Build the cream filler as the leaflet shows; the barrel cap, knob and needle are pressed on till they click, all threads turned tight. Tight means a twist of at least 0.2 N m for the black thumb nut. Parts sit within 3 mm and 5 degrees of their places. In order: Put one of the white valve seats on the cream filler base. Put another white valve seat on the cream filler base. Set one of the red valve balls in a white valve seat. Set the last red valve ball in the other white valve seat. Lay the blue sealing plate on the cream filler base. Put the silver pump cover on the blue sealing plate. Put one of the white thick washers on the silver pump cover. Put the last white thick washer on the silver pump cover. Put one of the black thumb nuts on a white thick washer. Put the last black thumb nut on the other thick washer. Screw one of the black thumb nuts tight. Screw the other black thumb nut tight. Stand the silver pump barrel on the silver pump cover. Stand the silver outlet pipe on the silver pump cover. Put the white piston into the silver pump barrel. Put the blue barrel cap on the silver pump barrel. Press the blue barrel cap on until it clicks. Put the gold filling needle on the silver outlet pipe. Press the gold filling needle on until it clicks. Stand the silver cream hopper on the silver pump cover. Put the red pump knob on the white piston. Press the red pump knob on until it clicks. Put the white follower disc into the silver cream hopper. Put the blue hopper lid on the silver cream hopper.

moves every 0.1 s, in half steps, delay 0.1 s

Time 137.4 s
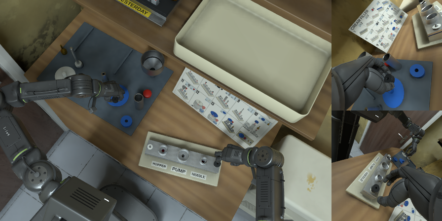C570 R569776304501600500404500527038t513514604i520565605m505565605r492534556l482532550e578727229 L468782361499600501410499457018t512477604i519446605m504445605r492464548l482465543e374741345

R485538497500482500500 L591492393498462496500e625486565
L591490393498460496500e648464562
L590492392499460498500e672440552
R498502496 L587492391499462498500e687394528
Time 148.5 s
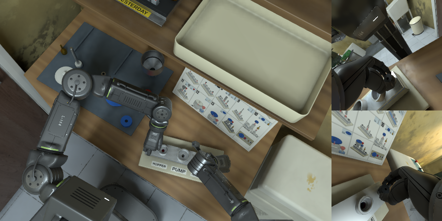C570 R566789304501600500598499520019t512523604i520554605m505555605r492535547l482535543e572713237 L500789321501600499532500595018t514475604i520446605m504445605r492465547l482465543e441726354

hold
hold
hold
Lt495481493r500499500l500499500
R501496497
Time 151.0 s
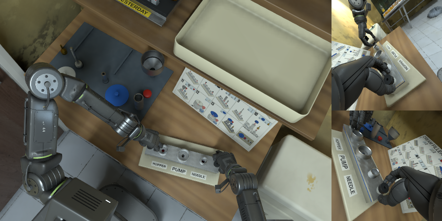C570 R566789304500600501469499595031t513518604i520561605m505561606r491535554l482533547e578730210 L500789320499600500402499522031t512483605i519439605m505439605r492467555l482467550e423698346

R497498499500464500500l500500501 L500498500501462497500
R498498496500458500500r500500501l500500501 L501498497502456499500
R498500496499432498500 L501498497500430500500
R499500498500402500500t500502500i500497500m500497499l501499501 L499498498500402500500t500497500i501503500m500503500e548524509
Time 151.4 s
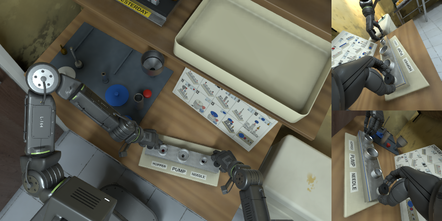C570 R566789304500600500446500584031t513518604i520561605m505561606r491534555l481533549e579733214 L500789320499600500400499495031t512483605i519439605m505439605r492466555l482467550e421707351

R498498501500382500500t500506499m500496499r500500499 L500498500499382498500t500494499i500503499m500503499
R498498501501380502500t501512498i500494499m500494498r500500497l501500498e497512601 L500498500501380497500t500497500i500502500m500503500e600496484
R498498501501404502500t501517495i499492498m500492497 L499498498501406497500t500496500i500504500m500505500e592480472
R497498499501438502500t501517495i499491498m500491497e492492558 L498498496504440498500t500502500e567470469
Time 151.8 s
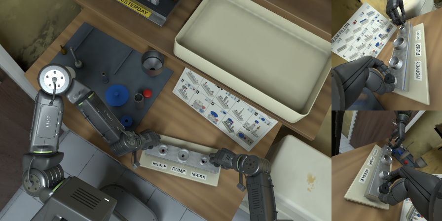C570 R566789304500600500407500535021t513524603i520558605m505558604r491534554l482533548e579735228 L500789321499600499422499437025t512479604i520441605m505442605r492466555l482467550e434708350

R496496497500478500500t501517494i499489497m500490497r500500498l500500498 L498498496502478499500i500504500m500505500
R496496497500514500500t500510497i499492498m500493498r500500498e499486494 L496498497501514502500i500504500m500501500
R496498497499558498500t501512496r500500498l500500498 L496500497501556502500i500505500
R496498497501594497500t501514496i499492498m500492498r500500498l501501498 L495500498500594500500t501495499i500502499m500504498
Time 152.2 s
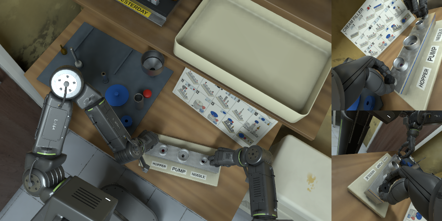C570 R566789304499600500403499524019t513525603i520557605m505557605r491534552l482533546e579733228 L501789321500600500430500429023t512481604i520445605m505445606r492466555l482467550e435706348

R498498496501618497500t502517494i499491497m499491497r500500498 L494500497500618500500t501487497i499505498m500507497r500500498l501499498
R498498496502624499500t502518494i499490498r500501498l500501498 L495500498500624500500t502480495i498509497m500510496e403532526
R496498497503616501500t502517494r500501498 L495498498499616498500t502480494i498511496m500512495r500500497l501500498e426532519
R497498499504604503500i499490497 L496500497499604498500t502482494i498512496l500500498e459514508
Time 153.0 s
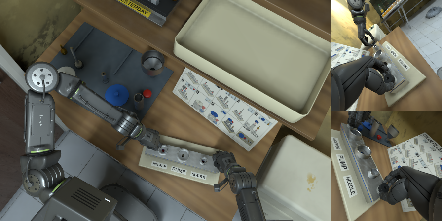C570 R566789304500600499486501599018t514526603i521558605m504556605r492535548l482535543e578728209 L500789321499600501408498538019t512477604i520445605m506445605r492466551l482467546e416716355

R498498501502608499500 L499498498497608499500r500500498l500499498
R498498501502620499500 L497498499497620499500
R499496503502628499500e500476577 L497498499497628499500
R499498503504632498500e492462601 L497498499496630497500t501482494r500499499l500499499e589540501
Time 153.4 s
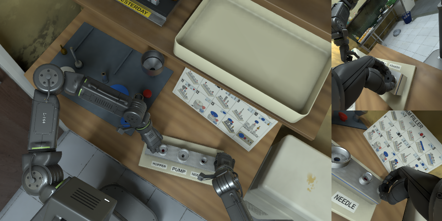C570 R566789304500600499546501589018t513526603i521557605m504556604r492536548l482535543e578727215 L500789321499600501447498585019t513477604i520445605m506445605r492466549l482466544e422730358

R499498503504632498500e478434625 L499498498497632499500e603508486
R498498501501620497500e462416626 L499498498497620499500e603476477
R500496500501590497500e457422604 L499498498499590498500e582462475
R500496500500558496500t501512497i499495499m500496499e463440571 L499498498500556500500t501489497i499507498m499507497e554462478
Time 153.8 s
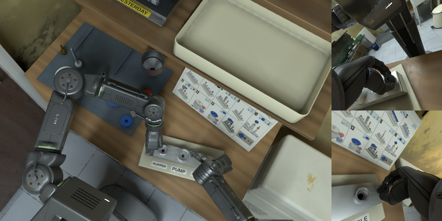C570 R565790304499600500593501537018t512524603i520556604m504555604r492536548l482535543e574715233 L500789321500600500516500599019t513477604i519445605m506446605r492465548l482465543e438729356

R502496499499532498500t501502500i500499500m500499500e473460544 L499498498500530500500t500498500i500501500m500501500e533470485
R502496499499512498500t501500500i500501500m500501500 L499498498500510500500t500501500i500499500m500499500
R502498499500492500500t501499500i500502500m500501500 L500498500502490499500t499501500i500498500m501498500
R499498498500466500500t501500499i500503500m500503500 L497498499502464499500t499501500i500498500m500497500e473488505
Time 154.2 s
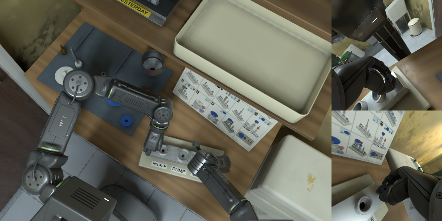C570 R566789304501600500598499519022t512521604i520556605m504555605r492536548l482535543e570710238 L500789321500600500533500594022t513479604i520444605m506444606r492465548l482465543e441725354

R499500498498430501500t501500499i500504500m500503500 L497498499502430499500t499502500i500498500m500497500
R496500497498398501500i500501500e534546401 L497498499500398500500t500503500i500497500m500496500
R496498497500378500500i500499500e541586377 L497500499500380500500m500496500r500500501l500501501
R498498496503372501500m500501500e537606372 L497498499500372500500i500498500m500498500r500501503l500500502e409482507
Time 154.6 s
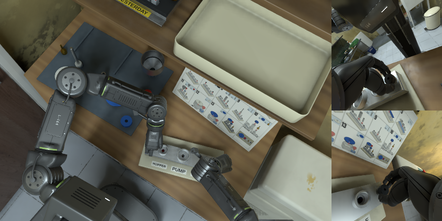C570 R566789304500600499583501556026t513520603i520559605m504558605r492536548l482535543e575716224 L500789321500600501492499600028t513481604i520441605m506440606r492465548l482465543e431722356

R503498496503370501500t500498500i500501500m500501500r500499503l500500502 L498498496499370498500l500501504
R504498495504374500500t500497501m501502500l500498504e508566421 L498496496498374496500i500499500r499499504l500501502
R504496498504384500500l500499503 L498496496498386496500r500500504l501502503e475408466
R503494501504396500500i500501501r500500502l501498503 L500496496498398496500l501501503
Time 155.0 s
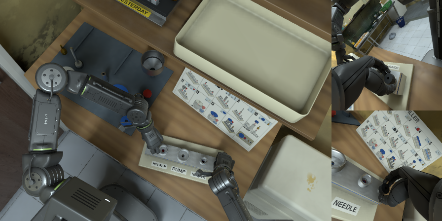C570 R566790304499600498532502595028t513519603i520560605m505560605r492535550l482535545e578726211 L500790321499600502434498575030t513482604i520439605m506439606r492466551l482466546e421717355

R501494502504414500500l501499502 L498496496497416499500r500501502l501501502e553360416
R501496502504436500500r500500502l501499502 L495496496497438499500r500500502l500500502e541406436
R500498500504454500500 L495498496497456499500e501482488
R498498501503464501500m500501501r500500502l500500502 L496498497497464499500
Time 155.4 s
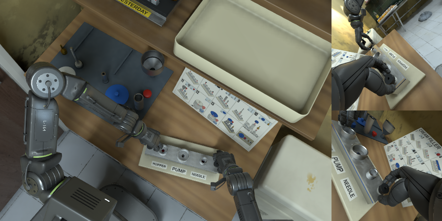C570 R566789304500600500477500597031t513518604i520561606m505561605r492535552l482533548e578730209 L500789320499600501404499530030t513482604i520439605m506439606r492466555l482467550e425696344

R495498503500468500500 L496500502499466498500e466558543
R494498501500470500500r500500502 L497498504501468497500
R497498499500470500500 L500498500501468497500
R500498496500470500500r500499501 L499498498502470499500
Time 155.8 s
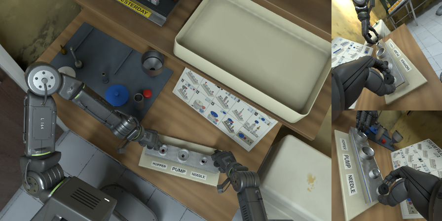C570 R566789304500600500459500591031t513518604i520561606m505562606r492535555l482533550e578732211 L500789321499600500401499511030t513482604i520439605m506439606r492466556l482467550e420704350

R501498497500464500500 L499498498500464500500
R499500498500438500500 L499500498500438500500
R498500501500408500500t500502501i500498500m500497500 L497500499500406500500t500498501i500502500m499502500e546528510
R498500501500384500500t500503499i499497499m500497499 L500498500499384498500t500497500m499503499e578512497
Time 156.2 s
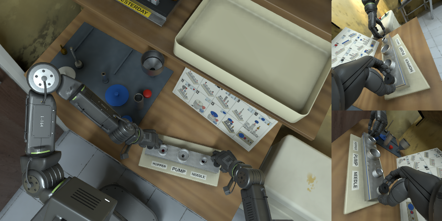C570 R566789304500600500437500577031t513518604i520561606m505561606r492534555l482533550e579734216 L500789320499600500401499484030t513482604i520439605m506439606r492466556l482467550e422709352

R498498501501378502500t500510498i499494499m500495498r500500498l500500498 L500498500501380497500t501491498i500505499m500506498r500500498l500500498
R497498499501402502500t501516496i499490498m500492497 L501498497501404497500t500496500i500504500m500505500r499500500l501500500e592482474
R496496500501436502500t502519494i499488497m500490497r500500497l501500498e493496560 L498498496502436499500t500502500i500504500l500500501e571472467
R496496497500476500500t502517495l501501498 L498498496503474501500i500503501m500498501r500500501l500500501
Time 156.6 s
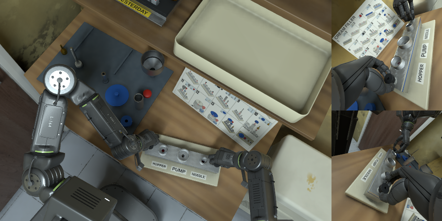C570 R566789304499600500405499530020t513525603i520558605m505557604r492534554l482533549e579736228 L500789321500600499425499433022t512479604i520443605m505444604r492466555l482467549e433709350

R498496496499510498500t502518494i499488497m499491497r500500498e498482496 L496498497503508501500t501501500i500504500m500498500
R497498495499552498500r500500498l500500498 L496498497500552500500t500498500i500501500m500502500e450512517
R497498495499590498500i498488497r500500498l500500498 L495498498500590500500t501489498i499504498m500507498r500500499l500500499
R498498496502616499500m500491497r500500498 L495500498500616500500t502481495i499508497m500510496r500500497l501500498
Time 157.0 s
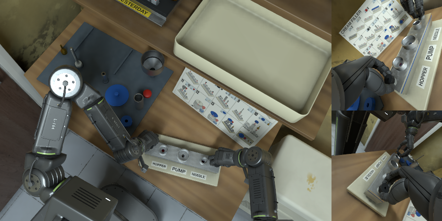C570 R566789304500600499406500534018t512526603i521557605m505556604r492534551l482533546e579733225 L501789320500600500423499436022t513480604i520445606m505444606r492466556l482467550e431707350

R498498496502626499500 L495500498500624500500t501479493i499511496m500511495e407516517
R496498497503614501500t504517494r500501498l500500498 L497500499499614498500l501500498e434508508
R497498499504598503500 L497498499499596498500i498512496m499513495r500500498l501500498
R497498499504584503500 L498498501498584496500t501482494r500500498e493466483
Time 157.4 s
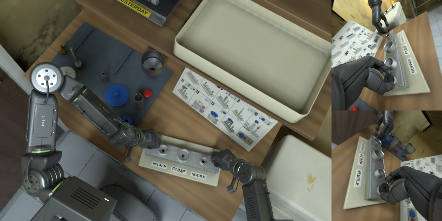C570 R566789304501600499447501585018t512526603i520557605m505556604r492534549l482534544e578731212 L500790320498600500400498497018t513476604i521446605m506444605r492466553l483467548e419708352

R497498499503580501500 L501498502501578497500r500500498l500500498e496502500
R496498497502578499500i498487496r499501499l500501500e496490484 L501498502500578496500e481564528
R497498499502580499500e499500489 L501498502498580496500r500500498l500500498
R497498499500590500500 L499498503497590499500
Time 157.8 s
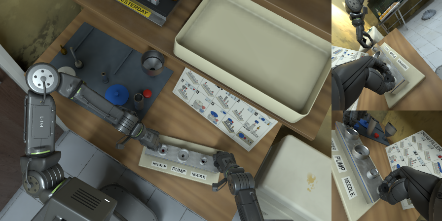C570 R566789304500600500490500600018t513526603i520557606m505556605r492535548l482534543e578729209 L500789320499600501409499542018t514477604i520446605m505446605r492466551l482467546e417714354

R497498499500606500500 L498498501497606499500m500511496r500500498l500499498
R498498501502618499500 L500498500497620499500
R498498501502626499500e503482578 L500498500497628499500e570568508
R498498501504630498500e495464602 L500498500497630499500t499481493r500499499l500499499e593538496
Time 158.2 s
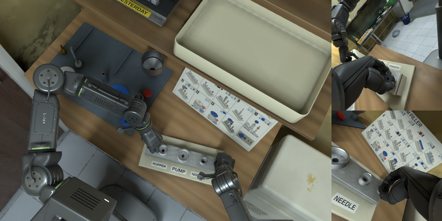C570 R566789304499600499548501588018t513525604i520557605m505555604r491535547l482534543e578728215 L500789321499600501449498586018t515477604i520446605m505445605r492466549l482466544e423729358

R499498503502632499500e478434625 L500498500497630499500e604512488
R498498501501616497500e464418625 L502498499497616499500e602486478
R500498500501586497500e462424599 L502498499498588501500e579472474
R500498500501554497500t503520493i499490497m500494498r500501499l500501499 L501498497500554500500t498481494r499499499l500499500e555470480
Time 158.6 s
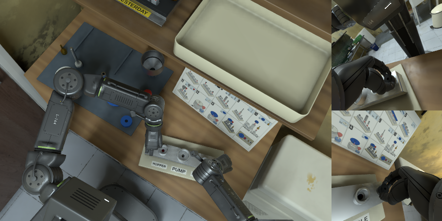C570 R566789304499600500593501536018t512524604i519556605m505554604r491535547l482534543e574716233 L500789321500600500516500599018t514477604i520446605m506445605r492466548l482465543e438729356

hold
hold
R502498499
Lt499480493i499509497r500499500
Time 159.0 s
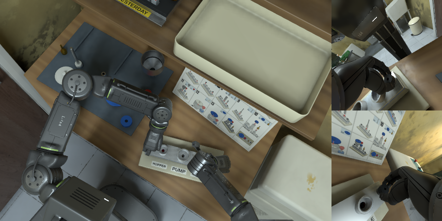C570 R566789304501600501598499520018t512524604i520555605m505555605r491536547l481535542e572714237 L500789321501600500533500595018t513477604i520447605m506446605r491465547l482465543e441726354

hold
Rt503516495i499492498m500495498e496492505 Lt499483495i499508498m499509496
R502498499500502500500t501506498i500497499m500498499 L502498499501502502500t500494499i499503500m500504499
Rt500499500i500501500m500501500e489484510 Lt500501500i499500500m500499500r500501500e509490495
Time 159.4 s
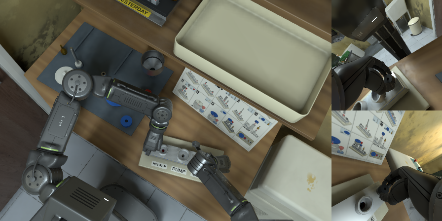C570 R566789304501600500598499519018t512524604i520555605m505555605r491536547l481535542e572713237 L500789321501600500533500594018t513477604i521447605m505446605r491464547l482465543e441726354

R500498500500494500500t500499500e490480503 L502498499500494500500t500501500i499499500
R499498498498478501500t500499500i500502500m500502500e494482489 L501498497500478500500t500502500i500498500m500499500
R499500498499444503500t500499500i500503500m500503500 L499500498500444500500t500502500m500498500
R499500498499408503500t500498500i500504500m500504500e533542408 L499500498500410500500t499504500i500496500m500495500r500500501l500500501e432482513
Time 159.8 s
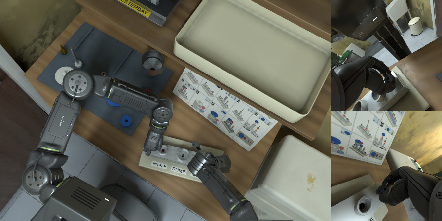C570 R566789304501600500597499525023t511520604i520557605m505556605r491536547l481535542e571710235 L500789321500600500527500596023t514480604i520444606m506443606r492465547l482465543e439725354

R496500497501384502500e546584376 L497498499500384500500t499503500i500495499r500500503l500502502
R497498495502374499500e540602370 L498498496500374500500i499495499r500501503l501503503e407472508
R502498495502370499500t501499500m500501500r500499503l500499503e524594383 L498498496500370500500i500498500r500501505l500501503e412474504
R503498496504370498500l500499502 L496498497499372498500l500500502
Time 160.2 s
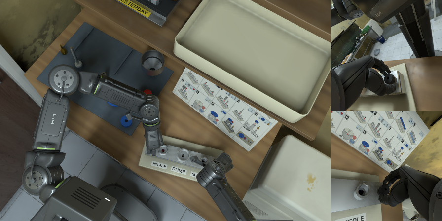C570 R565790304499600499563501578028t511519604i520560605m505560605r491536547l481535542e577724216 L500790321499600501464499593031t513483604i520439605m506439606r492466550l482467545e425720356

R504496498504380500500m500501500r500498506l501498505 L497498499498382496500r500500504l500500501e457428475
R502496499504394500500i500501500l500499502 L498496496498396496500r500500502l500500501
R501494502505408502500r500500503l500500501 L500496496498408496500r500500502l500500501e548352416
R501494502505428502500t500499500r500500502l500500501 L498496496499428498500l500500501e551376421
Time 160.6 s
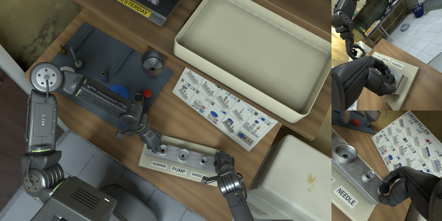C570 R566790304500600498500502600030t512518604i520561605m505561605r491534553l481533547e578729209 L500790321499600501414499551032t513483604i520439605m506439606r492466554l482467547e422703349

R500496500505448502500r500500502 L495496496497448499500l501500501
R500498500503460501500 L495498496496462500500l501500501
R496498502500466500500r500500501l500500501 L497498499497466499500l500500501e467554540
R495498503499468498500r500500501l500500501 L497498504499468498500l500500501
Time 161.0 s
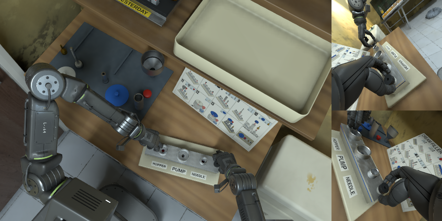C570 R567789304499600501472499596031t512518604i520561605m505561605r491534555l482533548e578730209 L500789320499600500403499525032t513483604i520439605m506439606r492466555l482467548e424697344

R496498500500470500500l501500501 L498498501502468499500l500500501
R498498496500470500500l501500501 L499498498502468499500
R500498496500468500500 L501498497502468499500
R499500498500450500500l500500501 L499500498500450500500
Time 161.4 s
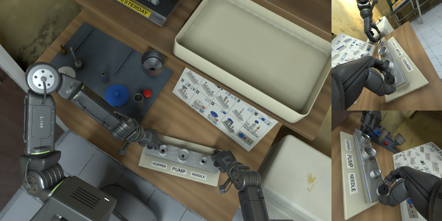C570 R566789304499600500453500588031t512518604i520561605m505561605r491534556l482533549e579732212 L500789320499600500400499504032t513483604i520439605m506439606r492466556l482467549e420706350

R498500501500420500500 L497500499500418500500i500501500m500501500
R498500501500392500500t501501500e504516581 L497500499499392498500t500498500m500502499e563518503
R498498501500376500500t501507500i499497500m500497500r500500499 L500498500501376497500t500492499i499504500m500505499r500500499
R498498501503390501500t500502500i500498500m500498500r501500500 L502496499503392496500t500498500i500503500m500503500r500501500e599488477
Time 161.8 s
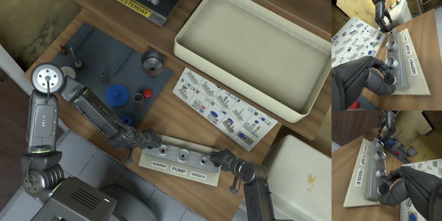C570 R566790304500600499419500558030t512518604i520561605m505561605r491534556l482533550e579735222 L500790321499600499409499459029t513482604i520440605m506440605r492466555l482467549e428710352

R497498499501420502500t500506500i500493500m500493500r501500500e493500572 L500498496502422499500t500496500i500505500m500504500r500500501e582476471
R496498497500460500500t500503500i500501500m500501500r500500501e494488539 L498498496502460499500t500502500i500505500m500504500r500500501
R496498497500494500500i500501500r499500500 L496498497502494499500i500505500m500505500e513482486
R498498496499536498500t500498500i500499500m501500500 L496498497500536500500t500499500i500501500m500501500e467504511
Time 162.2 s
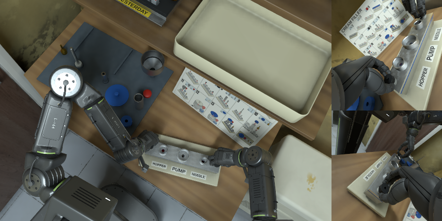C570 R566789304499600500402499519023t513523604i520559605m505559605r492534556l482533550e578734231 L501789321500600500434500425023t512480604i520445606m506444606r492466556l482467549e437707348

R498498496499578498500t501507498i499493499m500494499r500500499 L496498497501578502500t501489498i499505498m499505498r500500498
R496498497499608498500t501515495i499489497m500490497r500500497l500500498 L495500498501608502500t502481495i499508497m499508496r500500497l500500498
R497498499502624499500t502520493i498487497m500487496l501500498 L493500499500624500500t502479493i499510496m499510495l501500498
R497498499503618501500m500489496e495482421 L496500500499618498500t500481494m500510496r500500497e419516513
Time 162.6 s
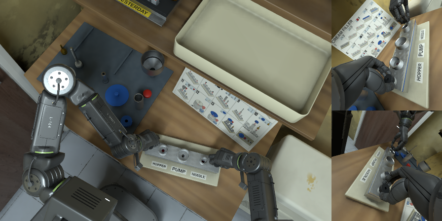C570 R566790304500600499418501558020t512526603i520557605m505558605r492534554l482533549e579733219 L500790320499600500409499459018t514476604i520446605m505445605r492466554l482467548e425708351

R497496499504602503500r500500498l501500498 L497498499499602498500i498512497m500512496l501500498
R498496501503588501500r500500498 L497498499499588498500r500500498
R500496500503580501500r500500498l500500498 L499498503499580498500r500500498l500500498e497482490
R499498498502578499500r500500498l500500498 L501498502500578496500e482540518
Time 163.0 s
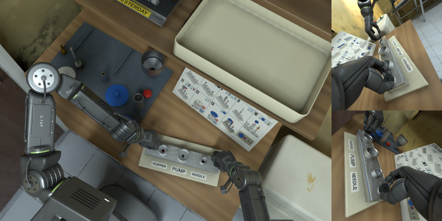C570 R566790304500600499464501593019t513526604i520558606m506557605r492534551l482533546e578729210 L500790320498600501401498517017t513475604i520447605m505444605r492467551l483467546e420706350

R497498499502580499500e498496488 L501498502498580496500i498511496m500513495r500500498l500500498
R498498501502586499500i498488496r500500498l500500498 L499500503498586496500
R498498501502600499500 L499500503497600499500t499481493m500511495r500499498l500499498
R500498500502614499500 L498500501497614499500
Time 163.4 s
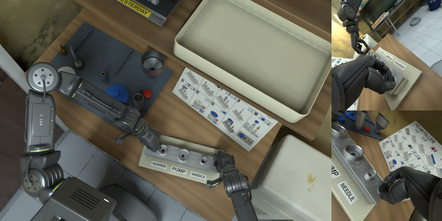C570 R566790304500600499510501599019t513526603i520558605m505557605r492534549l482533544e578728209 L500789320499600501419498559017t515476604i520447605m505445605r492467549l482467544e417721356

R501498502502624499500r500501499l500501499 L500498500497624499500
R501498502502628499500e497468592 L500498500497630499500e585552503
R499498503502630499500e483442618 L502498499497632499500t498481493r500499499l500499500e600526493
R501498502502626499500e464414630 L502498499497626499500e607494480
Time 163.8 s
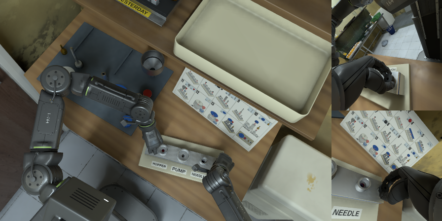C570 R566790304499600499572501570019t513525604i520557605m505556604r492534548l482534543e577724222 L500790321500600502476498597017t514476604i520447605m506445605r492466548l482466543e429731358

R500496500501600497500m500493497r500501499l500501499e458418610 L502498499497600499500e590476478
R502496499501568497500t501515495i499493498m500494498l500501500e461434580 L502498499498568501500t499485495i499508497m499508497e567466476
R502496499501538497500t501505499i500498500m500498500r499500500l500500501e471456549 L503498496500538500500t499495499i499503499m500503499
Rt501500500i500501500m500501500r500499501l500499500 L503498496t500501500i500499500m500499500e523476488
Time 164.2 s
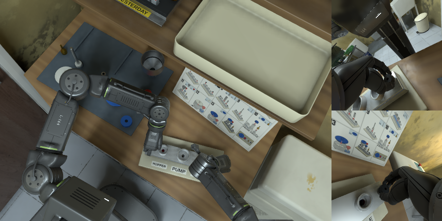C570 R565790304500600500597500523019t512524604i520556605m505556605r492535547l482535543e571712237 L500790321500600500529500596018t514476604i521447605m505445605r492465547l482465543e440727354

R501498497500498500500t502500500i500502500l500499500e491482505 L501498497500498500500t500501500i500499500e504484495
R501498497498476501500t502500500i500503500m500502500 L501498497500476500500t499501500i500498500m500498500e489490501
R501498497498440501500t501499500i500504500m500503500 L499498498500440500500t499502500i500498500m500498500
R499500498498406501500i500502500e531538409 L499498498500406500500t499504500i500494500m500496500r500501501l500501501e431484514
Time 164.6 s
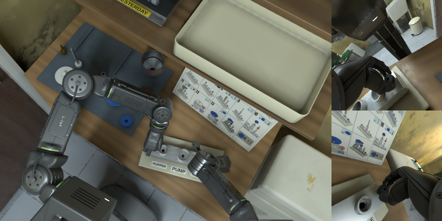C570 R566789304501600500596499527025t513521604i520559605m505558605r492534548l481534543e571710235 L500789321500600500526500597022t514479604i521444605m505443605r492465547l482465543e439724354

R496500497501382502500t500500499e543580380 L497500499500384500500t499505500i499494500r500502503l500502502
R498500496501374502500e540606370 L498498496500374500500t499503500r500501505l501503503e412474508
R502498495502370499500t500499500r500500501l501500501 L499498498499370498500t499501500i499499500l501501504
R504498495504372498500t500498500m500501500r500500503l501498502e511566413 L499498498499372498500r500500503e433448488
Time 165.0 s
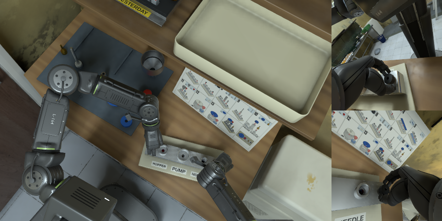C570 R565790304499600499561502579027t513521604i520560605m505560605r492534548l481534543e577724216 L500790321499600501462498592031t513483604i520438605m505439605r492467551l482467546e424720356

R502496499504384500500i500501500r500499503l501499504e503548442 L497496499498384496500i500501500l500500502e460428476
R500496500505396502500t500498500r500499503 L498496496498398496500r500500502
R500496500505410502500t500499501l500500502 L498496496498412496500l500500502e547356417
R503496501505430502500t500499501r500500502l500500501 L497496495497432499500e552380423
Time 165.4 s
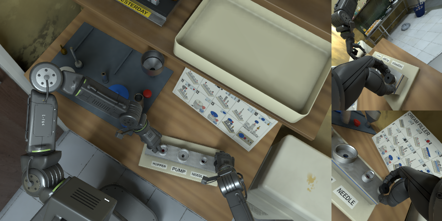C570 R566790304500600499500501600030t513518604i520561605m505560605r492533552l482533547e578730209 L500790321499600501413499550031t513483604i520439605m505439605r492467554l482467548e422703349

R502496499504448500500l500500501 L495496496497450499500r500500501e520448465
R500496500503460501500r500500502l500500501 L495498496497462499500
R495498503500466500500m500501501l500500501 L497500499499466498500
R495498503500468500500l500500501 L497500504501466497500
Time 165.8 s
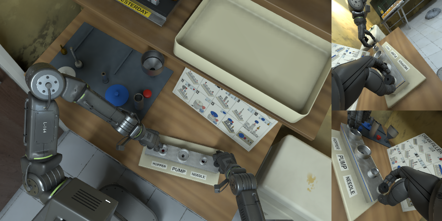C570 R567789304499600501469499595031t513518605i520561605m505560605r492533554l482533548e578732210 L500790320499600500403499523031t513483604i520439605m505439605r492466555l482467550e423699346

R497500499500470500500r500501501l500500501 L498498501502468499500e478552532
R498498496500470500500l500500501 L502498499500468500500
R498500496500470500500 L501498497500468500500
R499498498500450500500 L499498498500450500500
